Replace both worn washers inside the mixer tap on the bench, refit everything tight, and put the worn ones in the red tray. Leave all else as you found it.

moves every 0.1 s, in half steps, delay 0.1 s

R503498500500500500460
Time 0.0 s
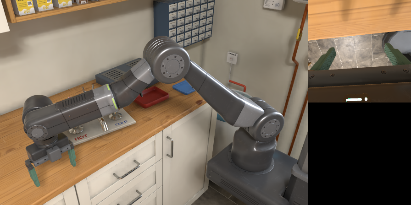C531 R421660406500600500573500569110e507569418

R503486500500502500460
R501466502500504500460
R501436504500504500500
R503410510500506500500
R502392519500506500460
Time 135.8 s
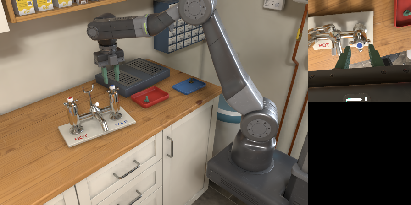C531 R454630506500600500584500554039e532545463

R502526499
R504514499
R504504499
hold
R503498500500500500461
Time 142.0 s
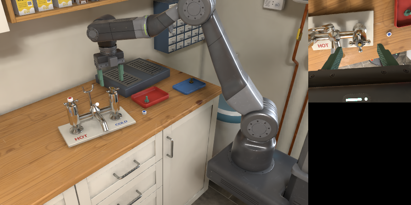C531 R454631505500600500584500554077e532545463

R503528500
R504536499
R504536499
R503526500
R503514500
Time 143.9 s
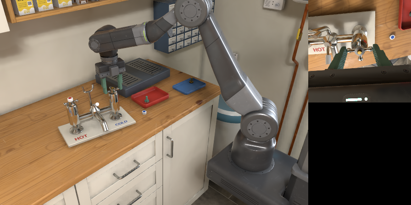C531 R454640505500600500584500554058e529547464

R503468500
R503458500
R503456500
R512458503
R527464509
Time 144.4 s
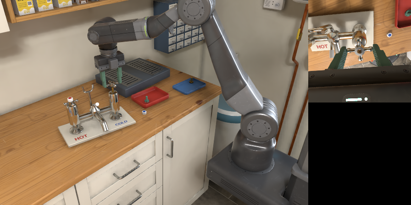C531 R454632506500600500584500554058e532545463

R551490517
R570520522
R579544525
R582556525
R581564526
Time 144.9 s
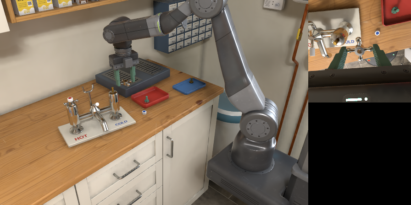C531 R470635511500600500584500554058e540540463

R579566525
R577568524
R577570524
R577572524
R574572524
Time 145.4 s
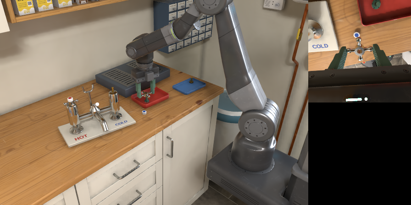C531 R490654517500600500584500554058e545539468

R569570520
R562568518
R544556512
R525542506
R511528501
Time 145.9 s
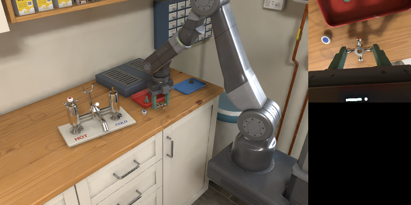C531 R505672522500600500584500554058e543542475

R504520499
R502508499
R502502499
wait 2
R502500499500500500519
hold
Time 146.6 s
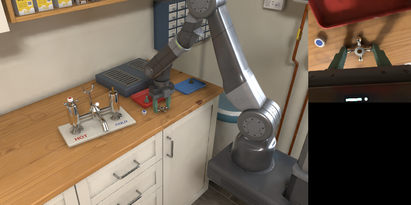C531 R506676522500600500584500554058e541544477

hold
hold
R502496499
R502480499
R499460498500500500485
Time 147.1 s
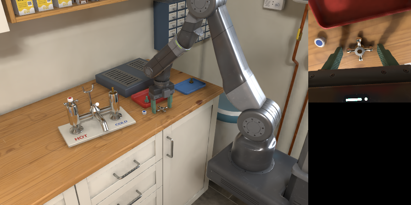C531 R506675522500600500584500554077e541544477

R492436496
R482418493
R466410486
R450412481
R437420477
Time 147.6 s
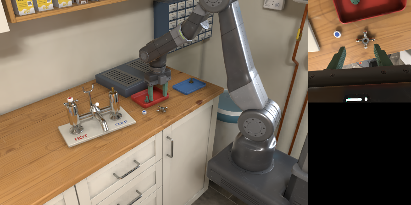C531 R500656520500600500584500554062e549538470

R432428477
R425434474
R422436474
R420442471
R417446471
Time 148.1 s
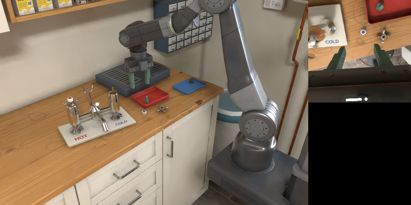C531 R480638514501600500584499554062e547537464

R414452470
R415458472
R426478473
R439500476
R461518485
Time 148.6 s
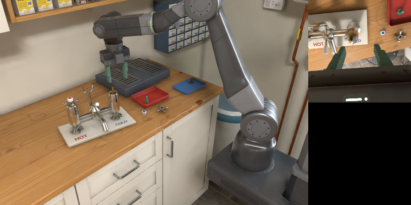C531 R458628507501600500584499554062e536542463

R482526493
R499518498
hold
hold
hold
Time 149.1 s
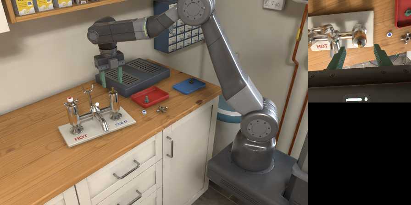C531 R454632505500600500584500554062e531545463

R503518500
R503540500
R503556500
R502560499
R502550499
R503534500
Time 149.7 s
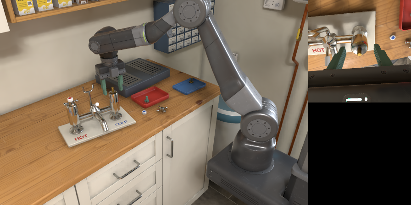C531 R454643505501600500584500554062e528548464

R503514500
R504502499
hold
R503498500500500500460
R503498500500500500460
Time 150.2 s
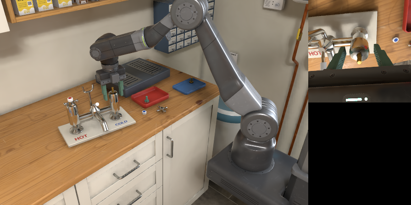C531 R454648505500600500584500554062e527549464

R503498500500500500460
R503498500500500500460
R503498500500500500490
R503498500498500501490
R502498499500500503490
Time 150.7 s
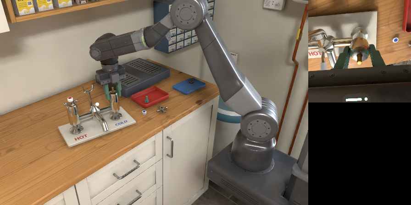C531 R454648506501600500584499554042e527549465

hold
R504498499500500500500
R503498500
hold
hold
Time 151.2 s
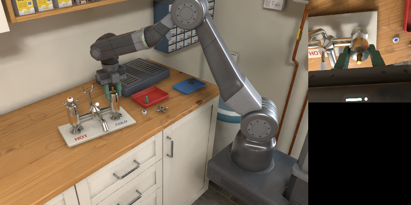C531 R454648505500600500584500554042e527549465

hold
R503478500
R503458500
R504440499
R503434498
R502430499
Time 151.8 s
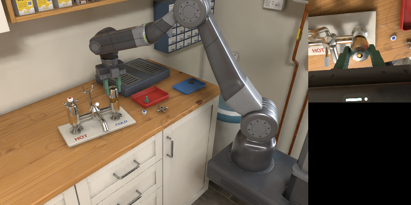C531 R454641506500600500584500554042e529547464

R505434496
R517454487
R529480472
R544516456
R556544445
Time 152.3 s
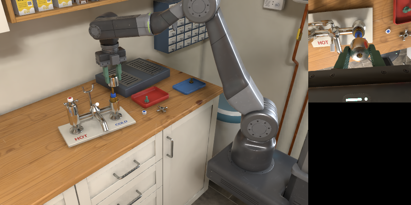C531 R457628502500600500584500554042e536542461

R557566443
R553580447
R543592457
R533600467
R524604479
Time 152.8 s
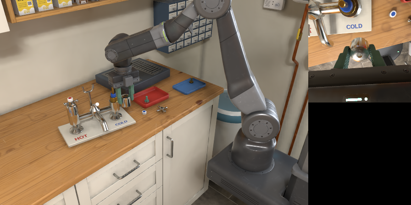C531 R470646489500600500584500554042e541539455

R515600486
R508580494
R506558498
R504536499
R503522500
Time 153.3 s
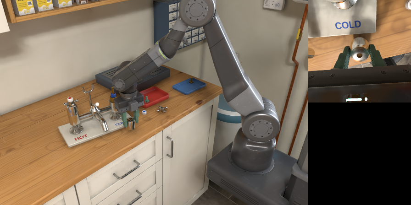C531 R473670485500600500584500554042e531545457

hold
hold
hold
R502500499500500500520
hold
hold
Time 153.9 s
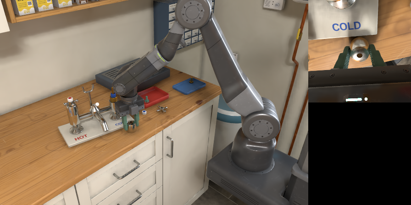C531 R473673485500600500584500554042e529546457

hold
hold
R503498500
R503490500500508500500
R503474500500524500500
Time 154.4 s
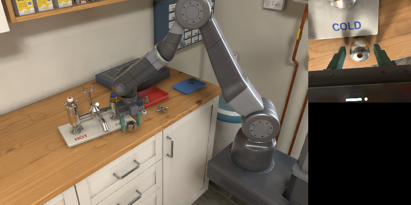C531 R473673485500600500585500553062e529546457

R503454500500536500500
R503436500500540500500
R501420502500540500485
R498410504500540500500
R493404510500540500500
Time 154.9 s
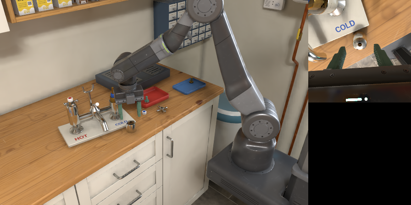C531 R473658485500600500597500523062e536541455

R486404518500538500500
R477410525500538500500
R468418534500540500500
R458430544500540500500
R450444556500538500500
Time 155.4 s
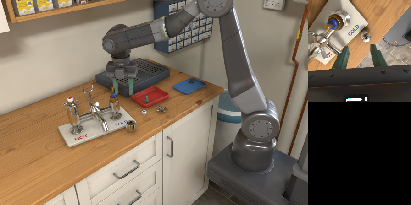C531 R466634492500600500599500486047e544538455

R448464557500538500500
R453484551500540500500
R467502536500540500500
R483516521501538502500
R495518509501530502500
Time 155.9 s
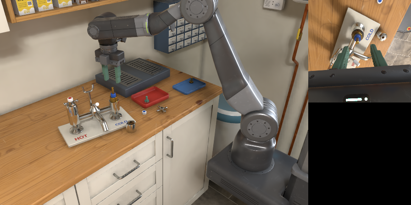C531 R455629505500600499587499451047e533544462

hold
hold
hold
R504514499
R504532499500500500500
R502550499
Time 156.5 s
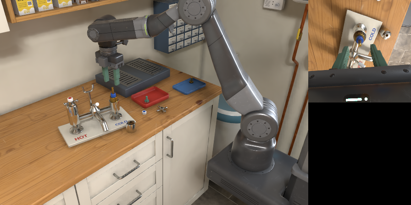C531 R454632505500600500582500443047e532545463

R502558499
R504560499
R504554499
R503542500
R502526499
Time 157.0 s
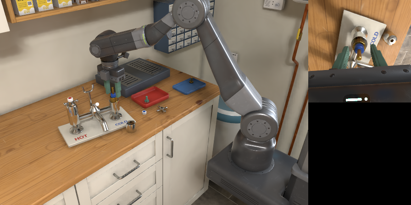C531 R454647505500600500582500443047e527548464

R503510500
R503502500
hold
R502498499500500500460
R502498499500500500460
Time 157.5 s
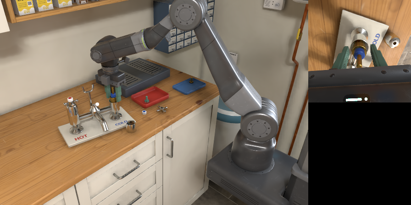C531 R454651505500600500582500443047e526549465

R503498500500500500460
hold
R503498500500500500467
hold
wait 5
R504498499500476500500
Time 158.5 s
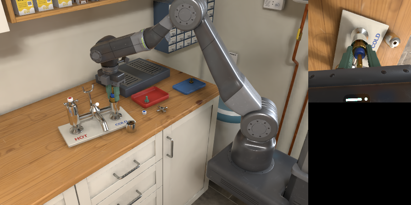C531 R454651505500600500582500443029e526549465

R504498499500448500500
R504498499500420500500
R504498499500402500500
R504498499500396500500
R504498499500394500500
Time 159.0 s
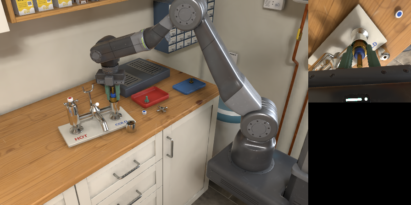C531 R454651505500600500600500501029e526549465

R504498499500394500500
R504498499500394500500
R504498499500394500500
R504498499500394500500
R504498499500394500500
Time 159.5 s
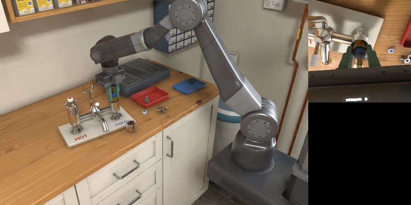C531 R454650505500600500555500583029e526549465

R504498499500394500500
R504498499500394500500
R504498499500394500500
R504498499500394500500
R504498499500394500500
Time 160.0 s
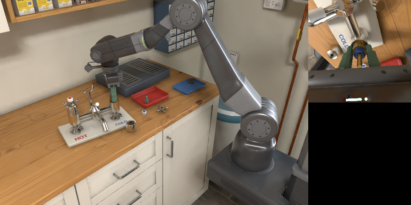C531 R454650505500600500462500593029e526549465

R504500499500396500500
R504500499500396500500
R504500499500394500500
R504500499500394500500
R504500499500394500500
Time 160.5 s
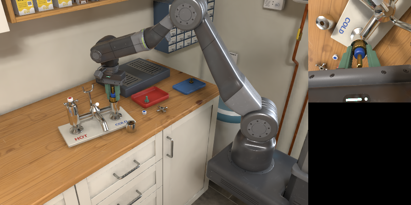C531 R454650505500600500402500522029e526549465

R504500499500394500500
R504500499500394500500
R504500499500398500500
R504500499500412500500
R504500499500432500500
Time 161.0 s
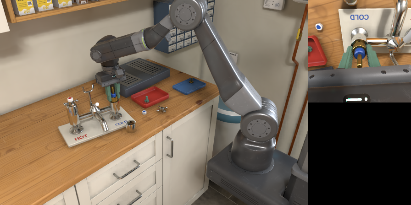C531 R454650505500600500425500434029e526549465

R504500499500462500500
hold
hold
R504500499500500500514
hold
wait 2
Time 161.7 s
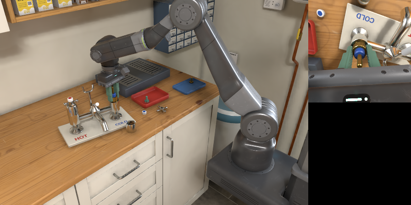C531 R454650505500600500443500418029e526549465

hold
hold
R502498499500504500500
R502498499500526500500
R503498500500554500500
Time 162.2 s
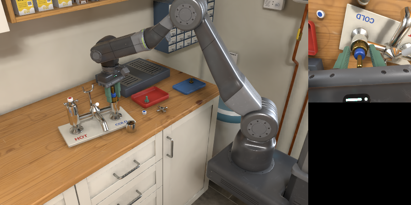C531 R454651505500600500440500420043e526549465

R503498500500582500500
R503498500500602500500
R503498500500610500500
R503498500500612500500
R503498500500612500500
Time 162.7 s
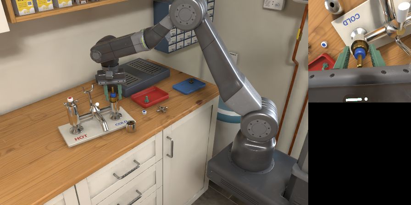C531 R454651505500600500400500492043e526549465

R502498499500612500500
R502498499500614500500
R503498500500614500500
R503498500500612500500
R503498500500612500500
